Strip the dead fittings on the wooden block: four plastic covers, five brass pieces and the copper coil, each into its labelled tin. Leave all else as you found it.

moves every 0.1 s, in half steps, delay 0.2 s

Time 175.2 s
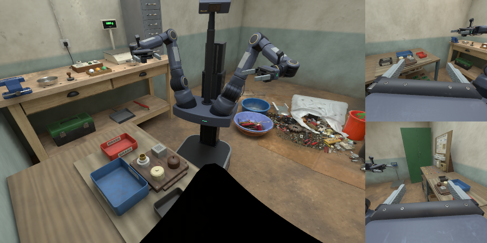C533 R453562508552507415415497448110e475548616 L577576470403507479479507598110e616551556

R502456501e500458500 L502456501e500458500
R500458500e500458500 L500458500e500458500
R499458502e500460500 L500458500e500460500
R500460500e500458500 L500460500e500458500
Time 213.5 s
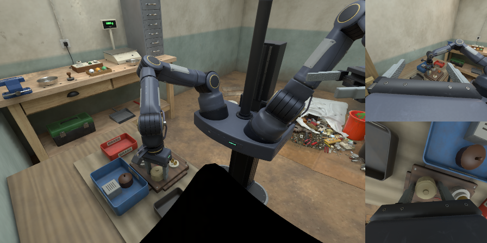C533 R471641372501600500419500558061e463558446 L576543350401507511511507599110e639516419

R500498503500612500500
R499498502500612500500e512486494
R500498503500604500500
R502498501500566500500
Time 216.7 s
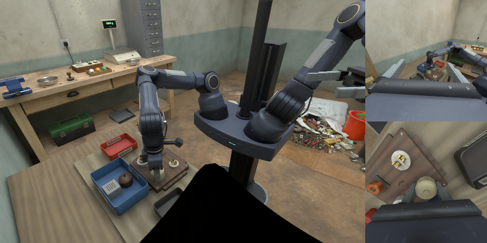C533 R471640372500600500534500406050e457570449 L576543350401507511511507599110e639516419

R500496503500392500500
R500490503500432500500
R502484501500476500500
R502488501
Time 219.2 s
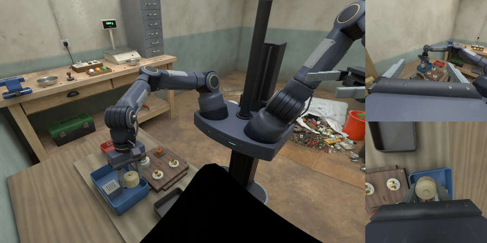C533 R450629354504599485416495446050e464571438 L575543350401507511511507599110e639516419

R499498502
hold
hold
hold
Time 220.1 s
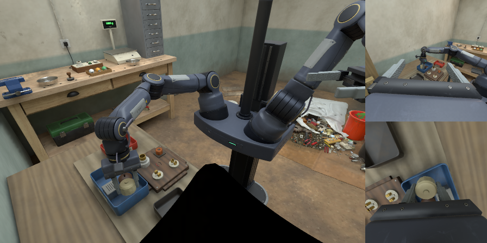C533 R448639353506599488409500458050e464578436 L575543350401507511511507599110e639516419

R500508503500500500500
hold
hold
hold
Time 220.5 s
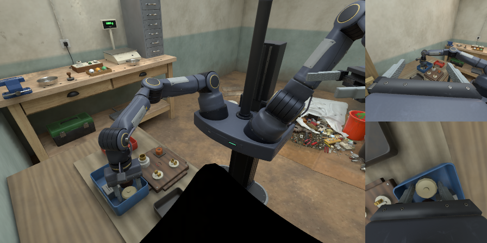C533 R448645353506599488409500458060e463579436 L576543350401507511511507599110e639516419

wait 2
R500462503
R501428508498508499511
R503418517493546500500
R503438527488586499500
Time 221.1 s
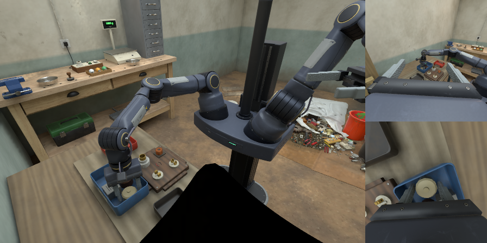C533 R448640353506599487409500458059e463575437 L575543350401507511511507599110e639516419

R503454534485606497500
R503468537483606493500
R504476540482608487500e489454561
R505482541484610481500
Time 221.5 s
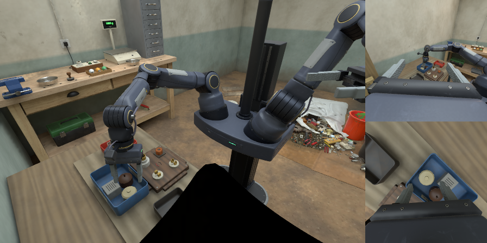C533 R449628358497597478401500517070e459562451 L576543350401507511511507599110e639516419

R508488540486606478500
R508492540489608475500
R509496543493606473500
R509498543497604473500
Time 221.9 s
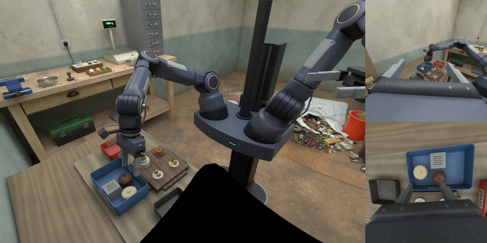C533 R450624366489596473445517582070e459553460 L575543350401507511511507599110e639516419

R510500544503606472500
R512502545507608470500
R513504551511608471500
R513508554515602476500
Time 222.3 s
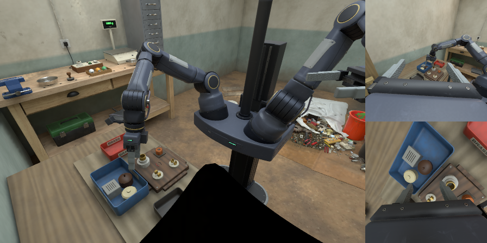C533 R451624375490598480522521595070e462547463 L575543350401507511511507599110e639516419

R513512554516592482500
R511512550517576487500e503496500
R507508535511550491500
R504506518506526495500
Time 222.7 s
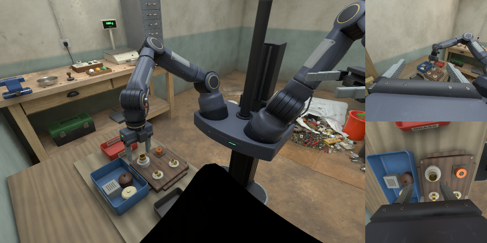C533 R454627386497600495581505558070e464543463 L575543350401507511511507599110e639516419

hold
hold
hold
hold
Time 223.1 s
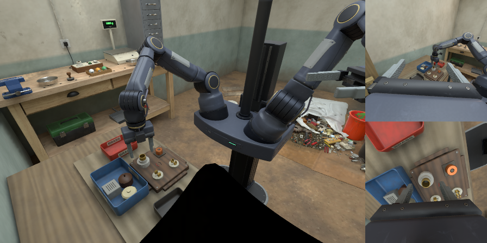C533 R454628389500600500590500543070e464544463 L575543350401507511511507599110e639516419

hold
R500530500
R500560500
R500566500
R500546503500500500460
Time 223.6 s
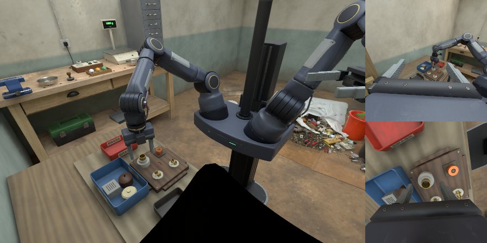C533 R454634389500600500590500543070e462546461 L576543350401507511511507599110e639516419

R503524502500500500460
R500508503500500500460
hold
R499500502500500500460
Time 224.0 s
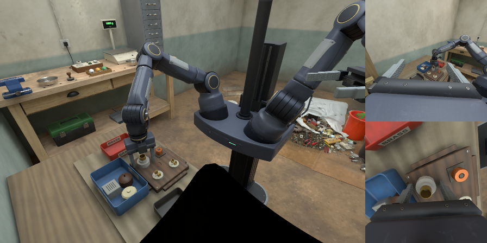C533 R454641389500600500590500543061e461549460 L575543350401507511511507599110e639516419

R502500501500500500490
R502500501499500502490
R502500501499500502490
hold
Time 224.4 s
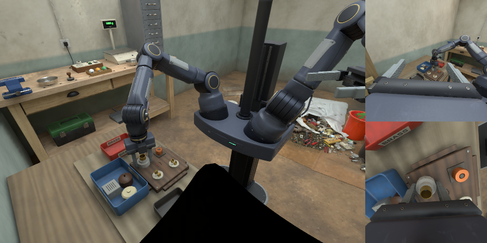C533 R454641389500600500590500543051e461549460 L575543350401507511511507599110e639516419

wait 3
R502498501500454500500
R502498501500408500500
R502498501500388500500
R502498501500382500500
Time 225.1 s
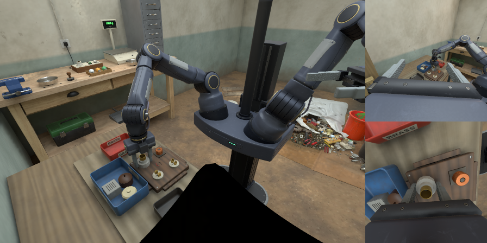C533 R454641389500600500573500569051e460551461 L575543350401507511511507599110e639516419

R502498501500382500500
R500498500498388499500
R500498500500388500500
R500498500500386500500e484528508
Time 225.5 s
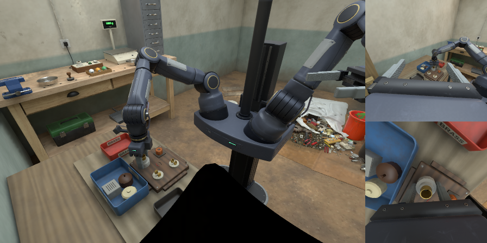C533 R454641389500600500506500600051e458554462 L575543350401507511511507599110e639516419

R502498501500386500500
R502498501500384500500
R502498501500384500500
R502498501500388500500
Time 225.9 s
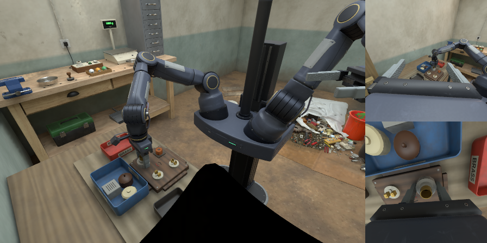C533 R454641389500600500423500564051e454560464 L575543350401507511511507599110e639516419

R502498501500386500500
R502498501500386500500
R502498501500384500500e490526503
R502498501500384500500
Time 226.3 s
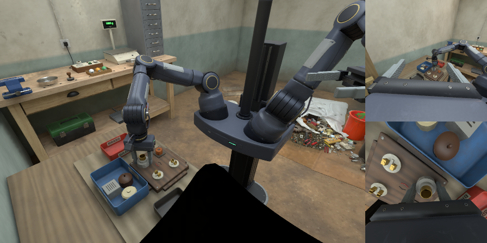C533 R454641389500600500401500486051e452563466 L575543350401507511511507599110e639516419

R502498501500386500500
R503498500500386500500
R503498500500384500500
R502498501500386500500
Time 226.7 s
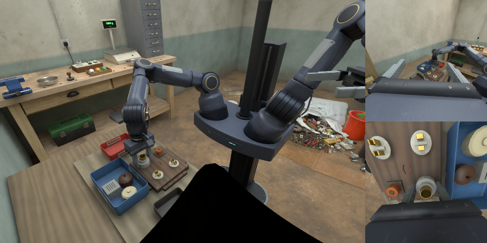C533 R454641389500600500444500417051e451568466 L575543350401507511511507599110e639516419

R502498501500388500500e494520501
R502498501500386500500
R503498502500384500500
R503498502500394500510
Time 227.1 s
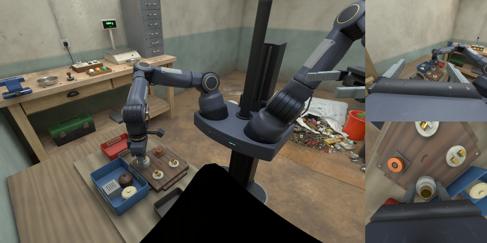C533 R454641389500600500524500403051e450571467 L575543350401507511511507599110e639516419

R503498502500432500500
hold
R502498501500496500500
hold
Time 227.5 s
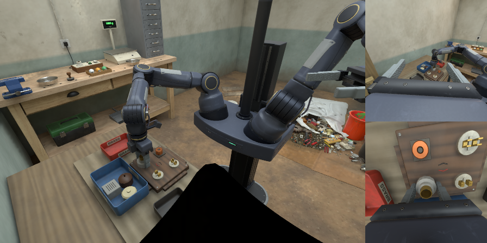C533 R454640389500600500569500427061e449573467 L575543350401507511511507599110e639516419

hold
hold
R500500503500546500500e500498500
R500500503500594500500
R502498501500614500500
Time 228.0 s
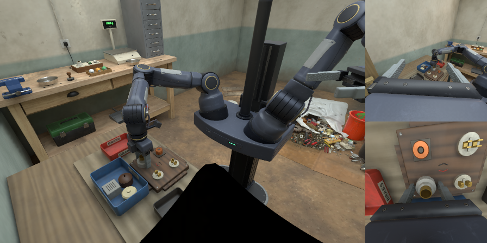C533 R454640389500600500569500427061e449573467 L575543350401507511511507599110e639516419

R502498501500614500500e503490495
R500498503500616500500
R500498503500614500500
R502498501500616500500
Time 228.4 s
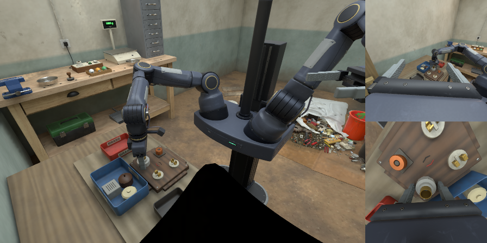C533 R454641389500600500491500400061e450570466 L575543350401507511511507599110e639516419

R502498501500614500500
R500498500500612500500e504488498
R500498500499614502500
R500500503500612500500
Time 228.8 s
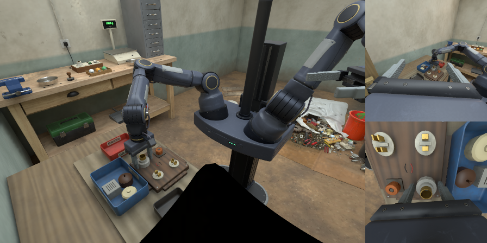C533 R454640389500600500419500441061e452566466 L575543350401507511511507599110e639516419

R500498503500612500500
R500498503500614500500
R502498501499612502500
R502498501500614500500e509484494
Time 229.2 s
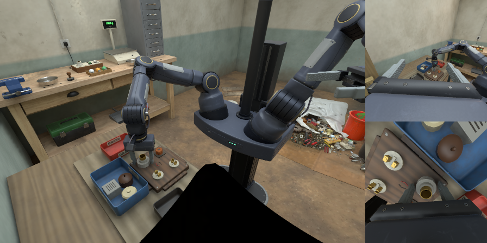C533 R454640389500600500402500519061e453562465 L575543350401507511511507599110e639516419

R502498501500614500500
R500500503500616500500
R502498501500612500500
R499498502500614500500
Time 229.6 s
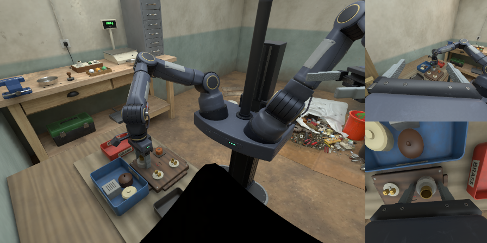C533 R454641389500600500449500586061e455557464 L575543350401507511511507599110e639516419

R502498501500606500500e509484494
R502498501500566500500
R500498503
hold
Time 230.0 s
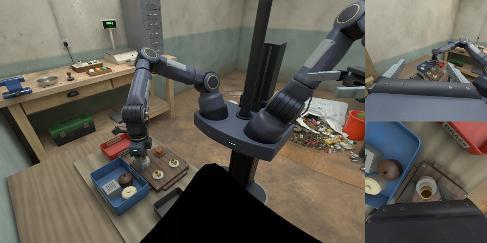C533 R454640389500600500524500597061e457554462 L575543350401507511511507599110e639516419

R502498501500500500460
R502498501500500500460
R502500501500500500460
hold
hold
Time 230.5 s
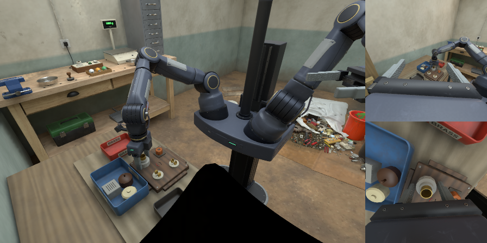C533 R454640389500600500529500596061e458554462 L575543350401507511511507599110e639516419

R499498502499500502460
R499498502499492502490
R499498502500454500490
R500498500500410500490
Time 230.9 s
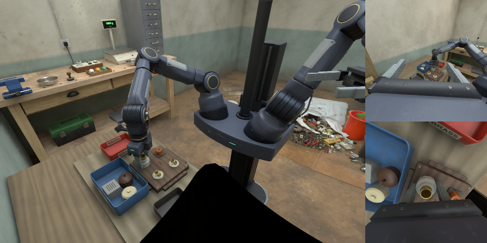C533 R454641389500600500527500596050e458554462 L575543350401507511511507599110e639516419

R500498500499388502500
R502498501500384500500
R502498501500386500500
R502498501498386499500
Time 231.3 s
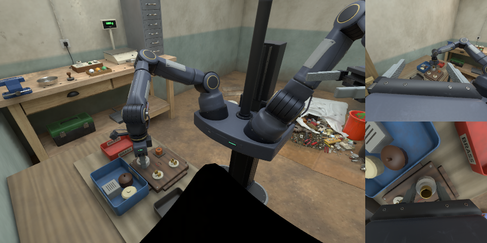C533 R454641389500600500466500594050e456556463 L575543350401507511511507599110e639516419

R502498501498386499500e487526508
R502498501500386500500
R502498501500384500500
R502498501498384499500
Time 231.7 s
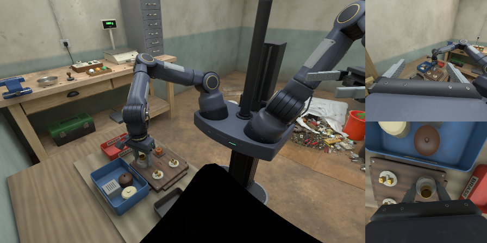C533 R454640389500600500404500528050e453562465 L575543350401507511511507599110e639516419

R503498500500384500500
R503498500500386500500e492524501
R503498500501386498500
R503498500501386498500
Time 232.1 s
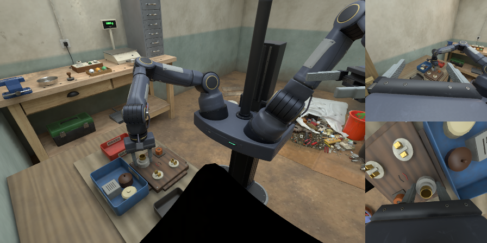C533 R454640389499600500415500447050e451566466 L575543350401507511511507599110e639516419

R504498501501388498500
R504498501501384498500
R504498501501386498500e493524503
R503498502501384498500
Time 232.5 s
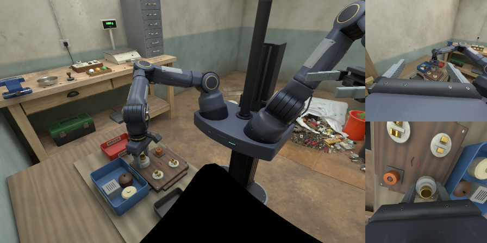C533 R454640389499600500482500402050e450569467 L575543350401507511511507599110e639516419

R503498502501384498500
R503498502501384498500
R503498502500386500500
R503496502502394501500
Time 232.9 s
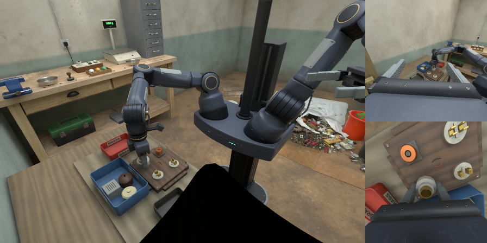C533 R454640389500600499562500422050e449573467 L575543350401507511511507599110e639516419

R503490502503432500500
R502484501500476500500
R502488501
R500494503500500500500
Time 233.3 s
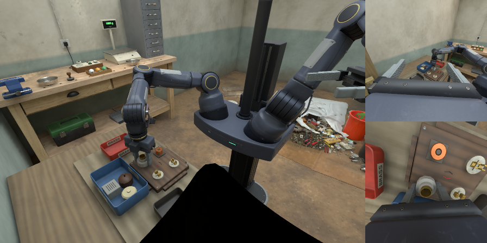C533 R454639389500600500592500462050e449573467 L575543350401507511511507599110e639516419

hold
hold
hold
R502468501e502492501
R500434500
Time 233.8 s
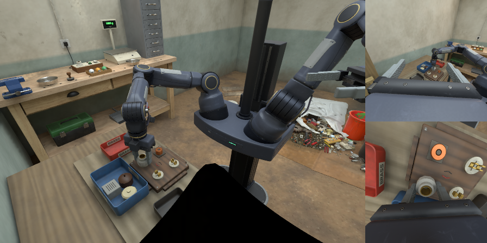C533 R454638389500600500592500462050e449573467 L575543350401507511511507599110e639516419

R496408499
R486408495499506502500
R466442483488540506500
R447482472476578513500
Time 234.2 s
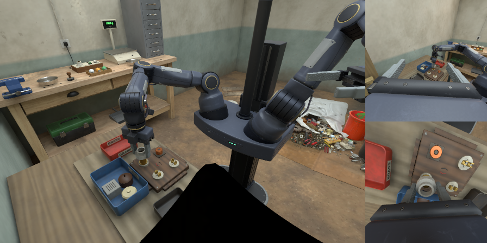C533 R454624389500600500592500461050e451566467 L575543350401507511511507599110e639516419

R443508474472602512500e497498518
R450510477468608507500
R458512480470610498500
R463514483474608491500
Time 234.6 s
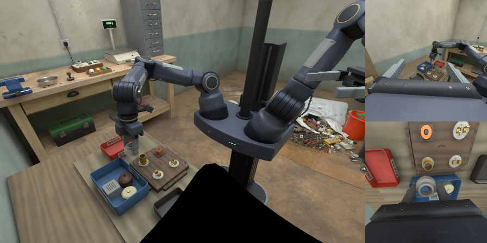C533 R443620383489599487556495417050e451564469 L575543350401507511511507599110e639516419

R463516486483610483500
R468516487489606477500
R469518488497608473500e505526452
R468522489507608470500
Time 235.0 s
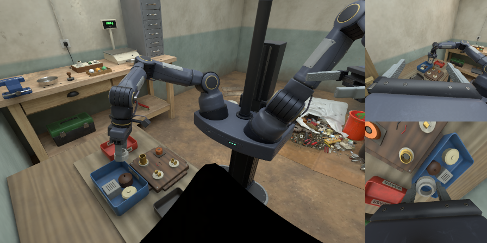C533 R435624379485597483479480404050e452564466 L575543350401507511511507599110e639516419

R468526489513598472500
R470526491515586479500
R482516494511552488500
hold
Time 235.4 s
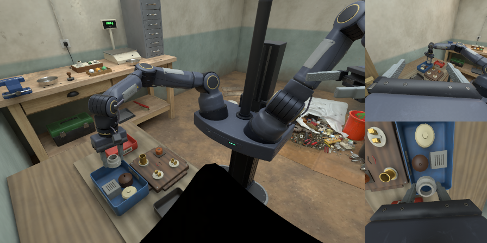C533 R428629376497600496416496445050e456572451 L575543350401507511511507599110e639516419

hold
hold
hold
R499536502500496500500
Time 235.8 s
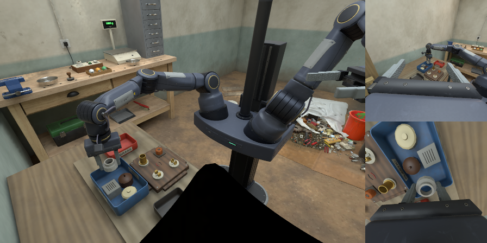C533 R427630376500600500409500459050e457573448 L575543350401507511511507599110e639516419

R499570504500494500500
R499576504
R499552504499500502510
R500528503499500502509
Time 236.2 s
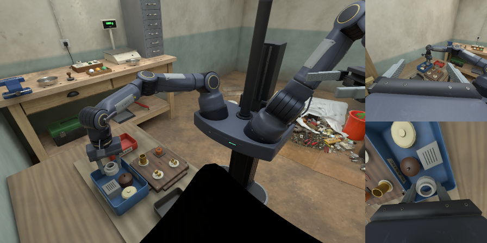C533 R426640376500600501410501456050e455578448 L575543350401507511511507599110e639516419

R500510503
hold
hold
hold
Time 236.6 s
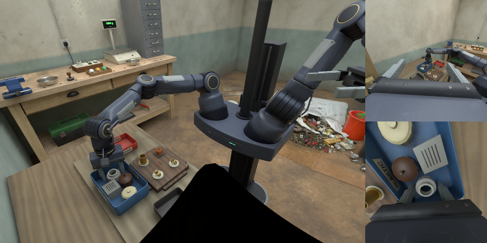C533 R426645376500600500410500456059e455580449 L575543350401507511511507599110e639516419

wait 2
R502462501 L476526513500498497460
R503426502 L450554525499494492460
R518408506498498499500 L436570535499492487460
R531416508496498499500 L436570535500492486500
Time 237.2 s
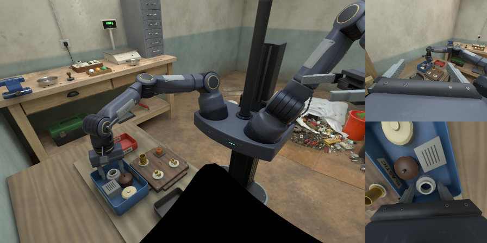C533 R426638376500600500410500456059e455576449 L570548352401510509510507599110e640517421

R525446506 L456548523500494490460e484490508
R509482504498500499500 L485518511499496494460e467482506
L499502502500498497460e459480502
L502498501500500500460e457482499
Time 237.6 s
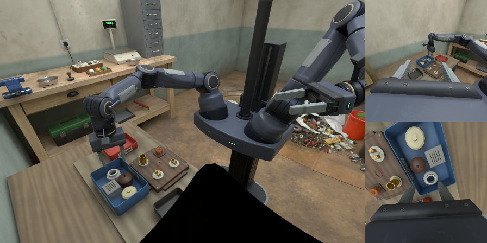C533 R431627377500600498411499455059e455569453 L561558357401517504506506600065e637515423

R502498501 L502498501500500500460e458484497
L500498503500500500464e461486496
Le462486495
Le463488493
